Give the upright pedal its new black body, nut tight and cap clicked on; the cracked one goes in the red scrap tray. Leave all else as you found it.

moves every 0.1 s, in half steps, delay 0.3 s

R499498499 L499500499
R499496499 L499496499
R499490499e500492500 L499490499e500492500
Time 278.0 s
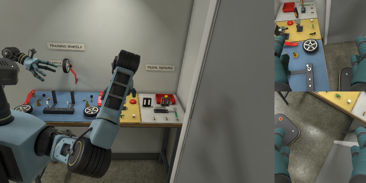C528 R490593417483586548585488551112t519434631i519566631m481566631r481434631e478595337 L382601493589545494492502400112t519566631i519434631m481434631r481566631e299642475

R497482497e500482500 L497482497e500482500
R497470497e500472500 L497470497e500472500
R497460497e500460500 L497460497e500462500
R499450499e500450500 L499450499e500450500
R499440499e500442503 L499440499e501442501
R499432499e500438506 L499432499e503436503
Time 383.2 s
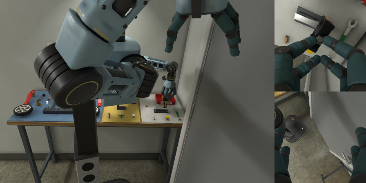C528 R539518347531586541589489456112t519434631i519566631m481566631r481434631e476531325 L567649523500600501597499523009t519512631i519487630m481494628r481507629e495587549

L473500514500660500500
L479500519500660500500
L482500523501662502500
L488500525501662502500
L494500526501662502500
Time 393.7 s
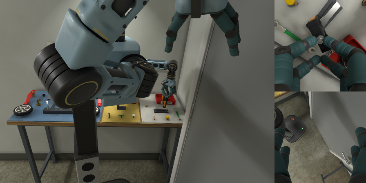C528 R539518347531586541589488456112t519434631i519566631m481566631r481434631e476531325 L569648530500600500441500581008t518512630i519487630m481494628r481507628e495594545

L497500475500656500500
L490500475500658500500
L485500479500658500500
L482500481500658500500
L477500484500658500500
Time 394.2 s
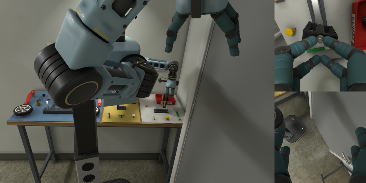C528 R539518347531586541589488456112t519434631i519566631m481566631r481434631e476531325 L570648525500600501537499593008t518512630i519488630m481494628r481507628e497590546

L474502491500658500500
L472502495500658500500
L471502501500658503500
L473502507501658502500
L474500511500658503500
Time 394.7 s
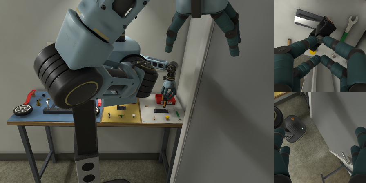C528 R539518347531586541589488456112t519434631i519566631m481566631r481434631e476531325 L566648523501600501599499512008t518512630i519488630m481494628r481507628e495586549

L477502516498658501500
L480502521498658501500
L484502523500658500500
L491502526500658500500
L497502527501658502500t500496499i500506498m500501500r500499500
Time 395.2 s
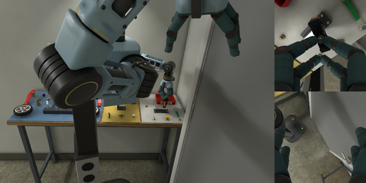C528 R539518347531586541589488456112t519434631i519566631m481566631r481434631e476531325 L562648524500600500559500419008t518512630i519488630m481494628r481507628e492582553

L501502526501658502500
L507502524501656502500
L506502520500624500500
L506502513500578500500
hold
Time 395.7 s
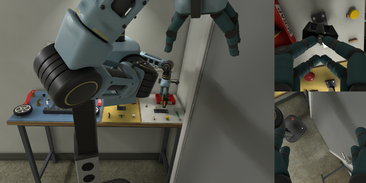C528 R539518347531586541589488456112t519434631i519566631m481566631r481434631e476531325 L561648529500600501457501410009t519512631i519487631m481494629r481507629e491579554

hold
hold
hold
L510484498500502500500
L527470496500510500500t500498500i500503499m500501500r500499500
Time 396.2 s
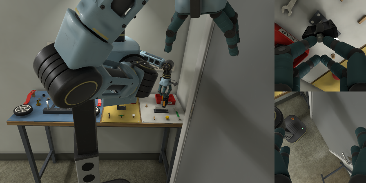C528 R539518347531586541589488456112t519434631i519566631m481566631r481434631e476531325 L562648531501600500429501429008t519511631i519487631m481494629r481507629e491578555

L572474491500526500500t500501500i500499500m500499500r500501500
L614496489501544502500t500507500i500492501m500493500r500506500
L636532486501562502500t500511500i500490501m500488501r500511501
L636568486502572499500t500508501i500492501m500488502r500511502
L600606489502576499500t500505501
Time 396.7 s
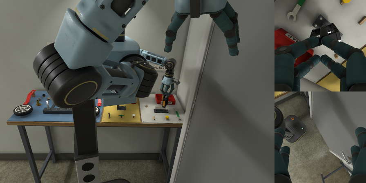C528 R539518347531586541589488456112t519434631i519566631m481566631r481434631e476531325 L570646530500600500422500438009t518512630i519487630m481492629r481509629e498578552

L559632493500570497500m500495501r500505501
L523628498502554496500
L504608499502536496500i500499500
L498570501502520496500
hold
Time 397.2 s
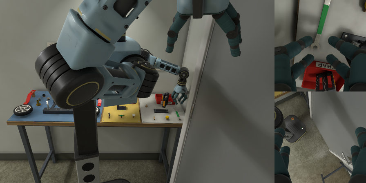C528 R539518347531586541589489456112t519434631i519566631m481566631r481434631e476531326 L589665528499600500402499479025t518521631i519480631m481480631r481520631e517585535

L498516501
hold
hold
hold
L497506502500502500500
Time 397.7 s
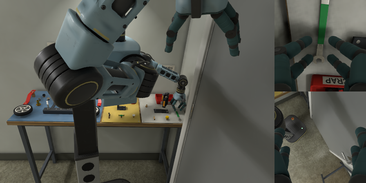C528 R539518347531586541589488456112t519434631i519566631m481566631r481434631e476531326 L589674528500600500401500488026t518521631i519479631m481479631r481521631e519588531

L497512502498504501500
L496518501
L497520500
L497522500
L498520501t500495500i500505500m500505500r500495500
L498514501
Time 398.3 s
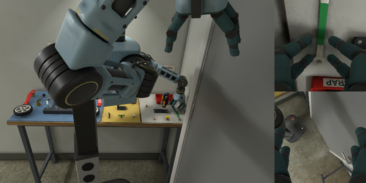C528 R539518347531586541589488456112t519434631i519566631m481566631r481434631e476531325 L589676528500600500401500489026t518521631i519479631m481479631r481521631e519589529

Lt500495500i500505500r500495500
Lt500499500i500501500m500501500r500499500
Lt500484493i500524489m500523490r500477489
Lt500471483i500541472m500540473r500459472
L498502501t500469480i500542466m500542466r500458466
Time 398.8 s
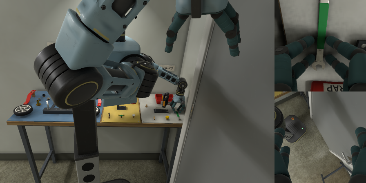C528 R539518347531586541589488456112t519434631i519566631m481566631r481434631e476531325 L589678528500600500401500489017t518516631i519483631m481484631r481516631e520590527

Lt500475484i500536471m500537470r500464470
Lt500474483i500536470m500537469r500463469
Lt500474482i500537468m500538467r500462468
Lt500473482i500538467m500538466r500462467
Lt500473481i500538466m500539465r500461465
Lt500472480i500539465m500539464r500461464
Li500539464m500540463r500460463
Lt500471479i500540463m500540462r500460462
Lt500471478i500540461m500541460r500459460
hold
L498500501t500470477i500541460m500541459
L498480501
L498454501
L498416501
